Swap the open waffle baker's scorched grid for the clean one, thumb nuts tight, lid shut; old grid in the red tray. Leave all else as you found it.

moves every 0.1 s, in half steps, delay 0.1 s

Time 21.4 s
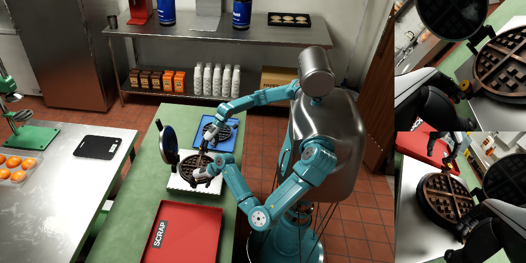C539 R510782559500600499418499442039t515520624i521574626m506573625e587738617 L498782495500600501599501484038t515481624i521430625m504426625e556753429

R462506555m497499500 L503502552i500497500
R452508551m495501501 L491504553
R457510518m498504501 L478506543i500498500m501493502
R465506490i500507501 L469506514i500498501m501491503
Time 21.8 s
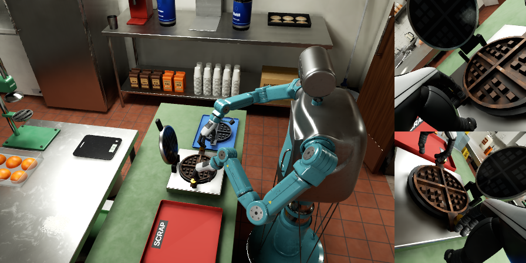C539 R504782568500600499418499443036t515520624i521569625m504572625e584736617 L499781505499600500599501483036t515481624i521427625m504432624e554753437

R480500471i500507500 L468502492m500493502
R499498460 L472498474m500496501
R509502456i501503500 L476502462
R502508461i501497500 L475506473m499503499e493490481
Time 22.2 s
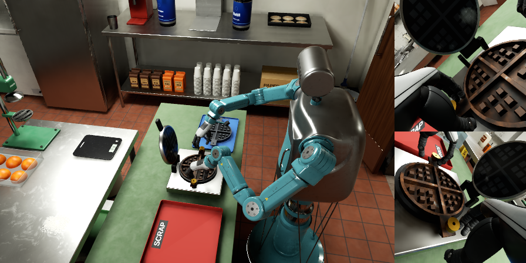C539 R500782562500600499417500444042t515520624i520580625m504573625e581738613 L492782503500600500599500483043t515480624i521425626m505420627e552752435

R489510477i501495500m501501500 L476508491m499504499
R487506490i500496500 L484506501m500503499
R493502497 Lm500503500
Lm500502500
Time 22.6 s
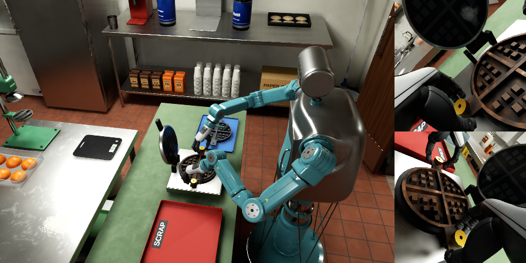C539 R499783558500600500418500443040t515520624i521575625m504574625e579738610 L488783500500600500599500483041t515481624i521425626m504424625e551750435

hold
Rt500502500i500498500m500497500 Lt500498500i500504500m500503500
Rt500504500i500495500m500495500 L498500499t500496500i500506500m500506500
Lt500496500i500506500
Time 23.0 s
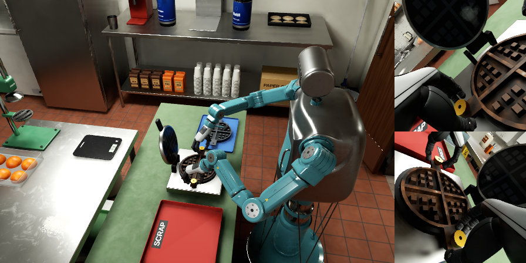C539 R499783558500600500418500443037t515520624i521573625m504573625e579738610 L488783500500600501599500483037t515480624i521427626m504427626e551750435

Rt500503500i500495500m500495500 Lt500496500i500506500m500506500
Rt500503500i500495500m500495500 Lt500496500i500506500m500506500
Rt500503500i500495500m500495500 Li500506500m500506500
Rt500503500i500495500m500495500 Lt500496500i500506499m500506499
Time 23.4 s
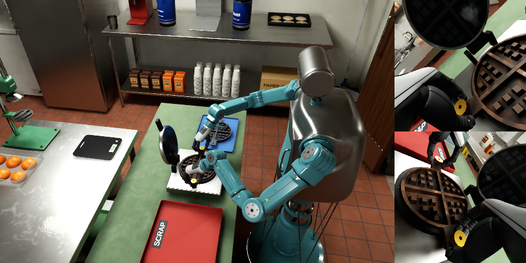C539 R499783558500600500418500443027t515524624i521567625m505566625e579738610 L488783500500600501599500483025t515475624i521435626m504435626e551750435

Rt500503500i500495500m500495500 Lt500496500i500501499m500500499
Rt500504500i500501500m499500500 Lt500496500
Rt500499500i500498499m500499499 Lt500495499i500506499m500503499
Rt500506499i500494499m500497499 Lt500490497i499511497m500507498
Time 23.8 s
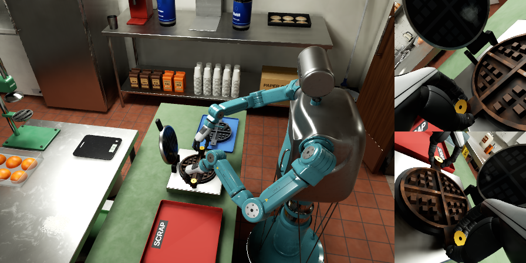C539 R499783558500600500418500443023t515527624i521565626m504564626e579738610 L488783500500600501599500483022t515472625i521435625m504435625e551750435

Rt501511497i499489497m500494498
Rt501516495i499488496m500493497 Lt501490497i499510497
R502492501m500494498 L502494501t501488497i499510497m501506498
R502486501t501516496i500488496m500494498 L502488501t501486496i499511497m501507498
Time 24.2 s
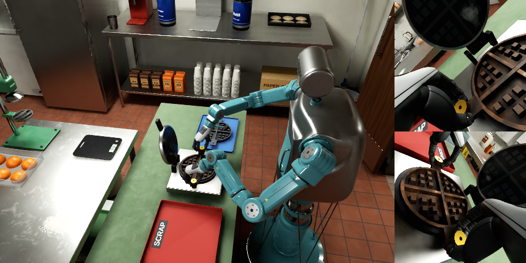C539 R499784558501600500418500443017t515529623i521561625m504561624e579738610 L488783500500600501599500483019t515472624i521438625m504437625e551750435

Ri500490497 L502488501t501485496i499512496
Rt501509498i500495499m500498500
Lm500507497
Rt501511497i499494498m501498499
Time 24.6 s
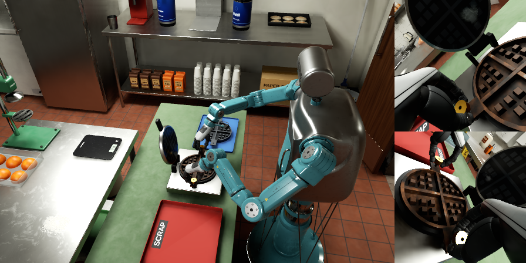C539 R499782558500600500418500443015t516530624i521560625m504560625e579738611 L488782500500600501599500483019t515472624i521438625m504437626e551750435

R498498499t501513496i499492497m501497498
R498490499t501514496i499491497m501496498 L503492499
R503482497t500515496i499490498m500495499 L507484499
R528478491 L528480497
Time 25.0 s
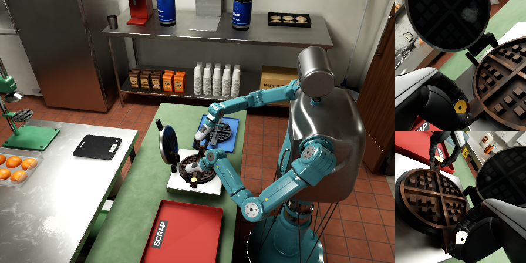C539 R499781558500600500418500443014t516530624i521560625m504560624e578737611 L488781500500600501599500483019t515471624i521438625m504437626e550750435

R558482485t500510497i500493498m500497499 L554480496
R577492480m501496498e539502531 L575490495t501490497i500508498m500505498
R583502479t500512496i500492497 L584500495t501488497i500509497
R575516480t500514496i499491497m500495498 L579512495t502486496i500510497m500506498
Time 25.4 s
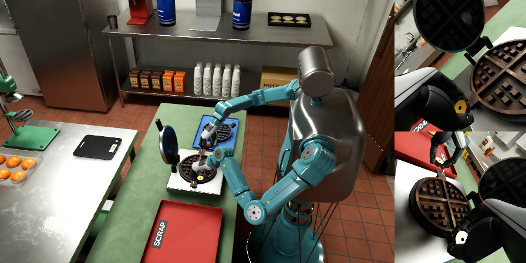C539 R511778554500600500418500443014t515530624i522559625m504560625e586738617 L501778500499600501599501483019t515472624i521438625m504437625e556753431

R563528483t500515495 L566522495t502484496i499510497
R537542491 L540538499m501506498
R512550497t501515496 L515548500e518508489
R500546500 L502544501i500511496
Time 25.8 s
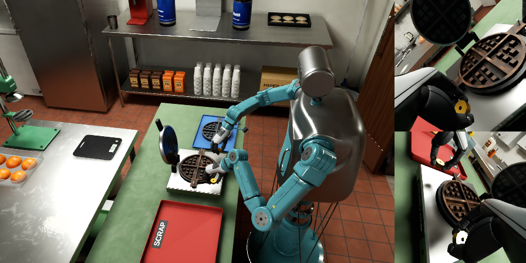C539 R522785551500600500418500443014t515531623i521559625m503560625e592742618 L512784499500600501599501483019t515472624i521439625m504438625e562757428

R498534499 L498532499
R500522500 L500518500
R502518501 L500510500
L497506501
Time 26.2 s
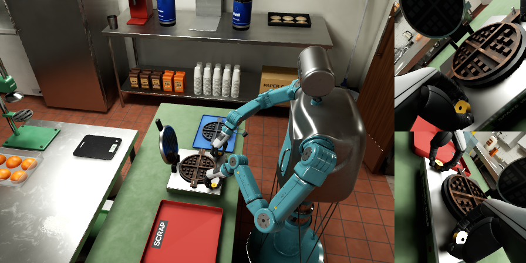C539 R522789551500600499418499443014t515531624i521559625m503560625e593743617 L513789499500600501599500483019t515472624i522439625m504438625e563757427

hold
hold
R502512501t501507498i500495498m500497499 Lt501492498i499505499m500503499
R502506501t500501500i500500501m500499500 L498504499t500499500i500500501m500500501
Rt500499500i500501500m500501500 Lt500501500i500499500m500499500
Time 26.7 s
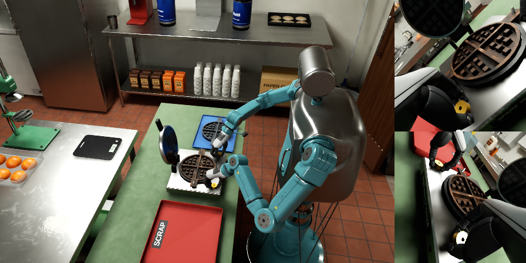C539 R522789551500600500418500443014t515531624i521559625m503560625e592743617 L512789499500600501599500483019t515473624i522439625m504438625e563757427

R502504501t500498500i500502500m500502500 L500502500t500501500i500498500m500498500
R502496501t500498500i500503500m500503500 L500496500t500502500i500497500m500497500
R501484503t500497500i500503500m500503500 L500484500t500503500i500497500m500497500
R499456502t500492500i500511500m500511500 L500466500500506500500t500506500i500491500m500492500
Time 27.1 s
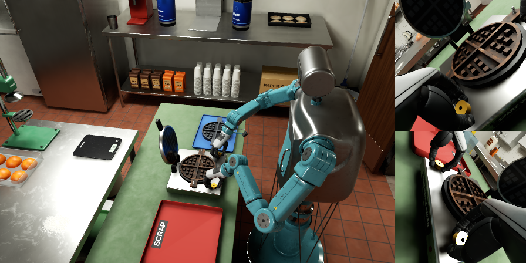C539 R522789551500600500418500443020t515528624i522562625m503563625e592743617 L512789499500600501599500483024t515475624i522436626m504435626e563757427

R501438507t500492500m501509500 L499452502500510500500t500504500
R499444537500502500500t500495500 L493448510500518500500t500502500
R498462572t500499500 L488452521500524500500i499498500
R497480593t500501500 L480468533500528500500t500499500
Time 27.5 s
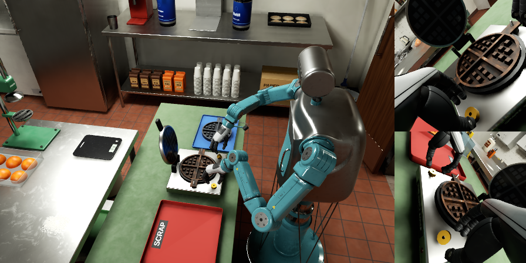C539 R522778557500600500417500444037t515520624i522572625m504572625e594736623 L511779500500600501596500473036t515479624i522428626m504428626e558754428

R496494599 L474486541500530500500
R496502604 L473496545500532500500
R496502604500502500500 L472500547500530500500
R496502604 L471500548500530500500
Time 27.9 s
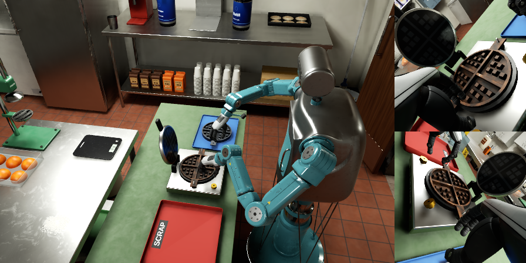C539 R521776578500600500417500444036t515521624i522572625m504572625e603728631 L506776509500600500588500452035t515478624i521428626m504428626e552750433

R497508602 L471500548500532500500
R498522591 L471502548502532501500
R498534581500502500500 L470504546502530501500
R499544574 L469506548502530501500
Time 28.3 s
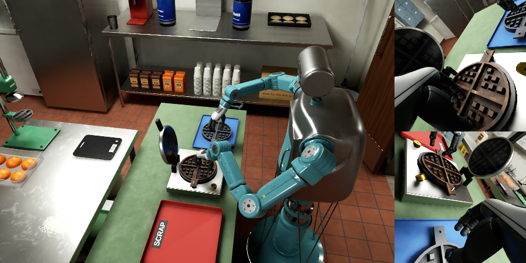C539 R521779599500600499417500445036t515521624i522572625m504572625e608724635 L500776520500600500574500433035t515478624i521428626m504428626e546746440

R499546570 L470508550502530501500
R498538556 L474508541500524500500
R499528539 L482506529500518500500
R500516520 L491504516
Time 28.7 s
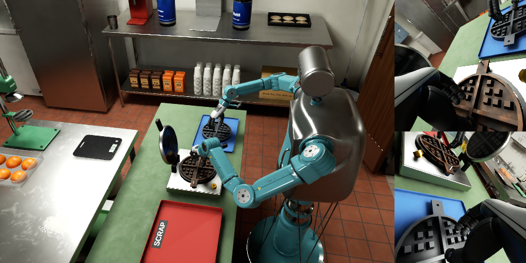C539 R521788612500600499416500445036t515521624i522572625m504572625e609726634 L494778529501600500560500420035t515478624i521428626m504428626e542742448

hold
hold
R500500500
R500504500t500502500i500498500m500498500 L501504498t500499500i500502500m500501500
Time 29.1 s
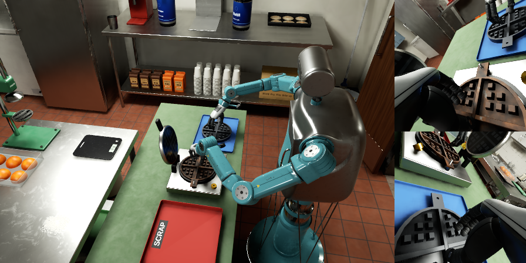C539 R520789614500600499416500445036t515521624i522572625m504572625e609726634 L493778530500600500558500418035t515478624i521428626m504428626e542742448

R500522500m500499500 L499524497499502502500t501495499i500505499m500503499
R503538499503502499500t501508499i499495499m500497499 L499542497t500498500i500502500
R503536499t500501500i499499500m500499500 L498538499m500501500
R500526500t501506499i500496499m500497499 L500526500i500499500
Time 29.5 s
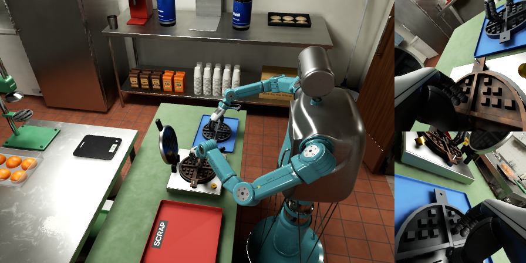C539 R521795614501600500416501446028t515526624i521568625m504570625e608729633 L493785530500600500557500418030t515476624i521430626m504430625e544744448

R500520500t500497501i500502501m500500501 L500520500
R500518500 L500518500
L500512500
R500508500
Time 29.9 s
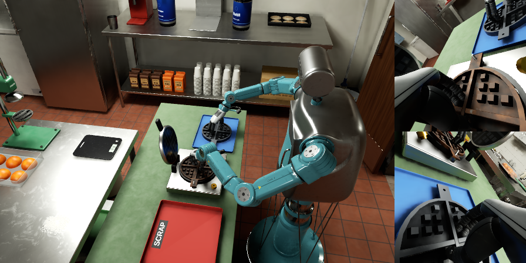C539 R521798614500600501416500446029t515524624i521568625m504568625e608730632 L493787530499600501557501418030t515476624i521431625m504432625e544745448

Ri500502500
Rm500503501 Li500499500
R500508500t500504500i500498500m500501501 Lt500497500i500502500m500501501
Rt500506500i500496501 Lt500495500i500504500m500504501
Ri500496500m500501500 Lt500495500m500499500
Rt500506500i500494500 Lt500494500i500504500m500498500
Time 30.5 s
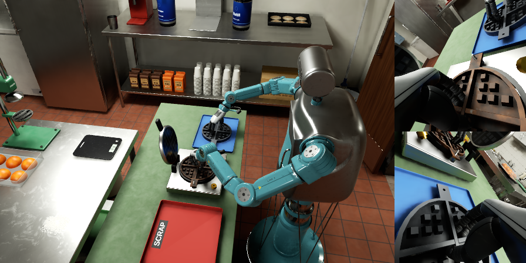C539 R521798614500600500416500446025t515527625i521565626m504568625e608730632 L493787530499600501557501418025t515474625i521434625m504433625e544745448

Rt500501499i500493499 Lt500494500i500504500
Rt500506498i500496499m500499500 Lt501494499i500503500m500502500
Rt501517495i499490496m500495499 Lt502483495i500509497m501506498
Rt503528490i499484494m500493498 L500510500t503473490i499516494m501510497
Rt504530488i499483493m500491497 Lt503471488i499518493m500510496
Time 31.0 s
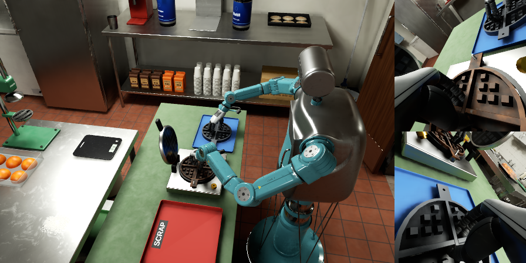C539 R520798614500600500416500446020t515529624i521562625m504567624e608730632 L493787530499600500557500418020t515470624i521436625m504434625e544745449

R501504498t504528489 L502506501500502500500m500511497
R501500498 L500502500500504500500m500511496
R501496498i500485494m500490497 L500498500501504498500
R500490500 L500492500501504498500
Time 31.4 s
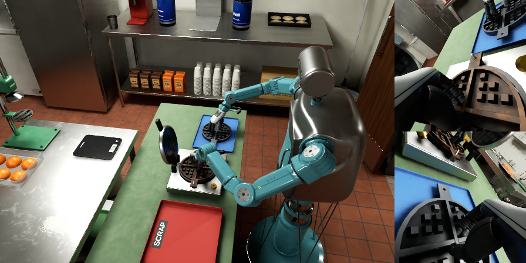C539 R521798614500600501416500446018t515531624i520561624m504567624e608730632 L493787530499600500556501417018t515469624i520438624m504434625e544744448

R500480500 L499482502
R499470502e502480510 L499472502
R500466500 L500464500
R500464500 L500464500
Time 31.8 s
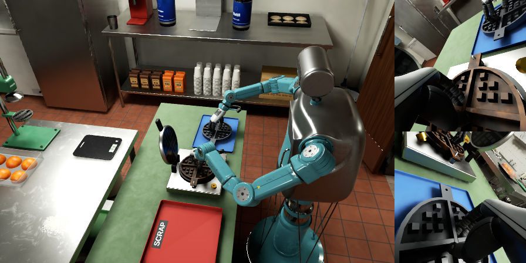C539 R521794614500600501416501446017t517531624i520561624m504566625e608727633 L493784530500600500554500416017t515468624i520438624m505434625e543743448

R500468500 L500466500
R500476500t501527489 L500474500
R500488500 Le493490497
hold
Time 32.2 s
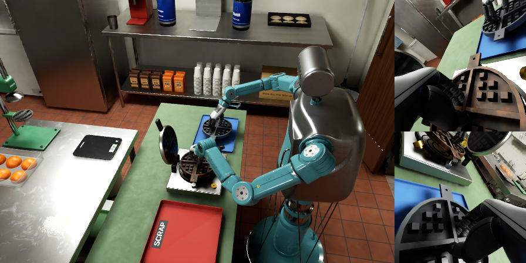C539 R521790614500600501416501446017t516531624i520561624m504566625e609725634 L493779530500600501554501416017t516468624i520438624m505434625e542741447

hold
hold
R503476499 L502482496499500502500
R501456498 L500468487500500504500
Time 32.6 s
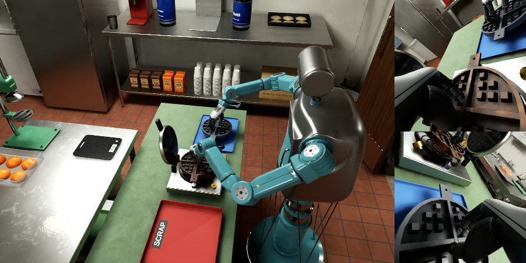C539 R521789614501600501416501446017t516531624i520561624m504566625e609725635 L493779530500600500554500416017t516468624i520438624m505434625e541741447

R498436495t500527489m500490496 L495470454502500505500
R497432483499498502500 L491486419
R486444454 L489496400t501474490m500511496
R478466424500498500500 L488498397500502500500
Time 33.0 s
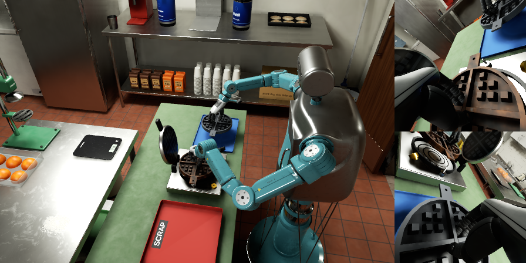C539 R520777611500600500416500446017t515531624i520561624m504567625e608721636 L491774518497600501554503416017t516468624i520438624m505434625e543741434

R470482407500498500500 L485498398
R468490402499498502500 L485500398
R469496400499498502500 L488498397
R471496401501498503500 L488500397
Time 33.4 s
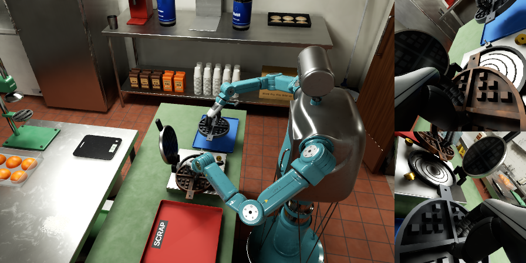C539 R513774592499600500417500444017t515531624i520561624m504567625e598727630 L488775496497600501554503416017t516468624i520438624m505434625e548739418

R470494403501498503500 L487498399
R468496402499498502500e440522457 L488500397
R468496402499498502500e440518453 L486498397
R469496400 L486500397498502499500
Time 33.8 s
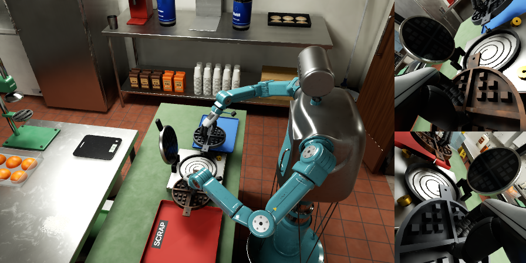C539 R506774571498600500418499443017t515531624i520561624m504567625e586732621 L485776474497600501554503416017t516468624i520438624m505434625e553735405

R469496400499498502500t500526490 L487502399
R468496402499496502500 L488506402
R469496404 L490512421
R470498407 L493518439
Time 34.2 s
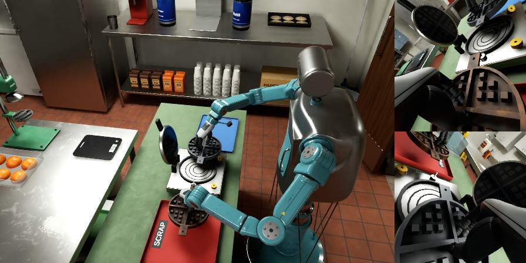C539 R499774549498600500419498442018t515531624i520561624m504567625e574736607 L482777452497600501553502415017t516468624i520438624m505434625e558731398

R476502423 L495524454t500474489m500511495
R482506443 L496526461
R489512457 L497528463
R490514465 L494526464
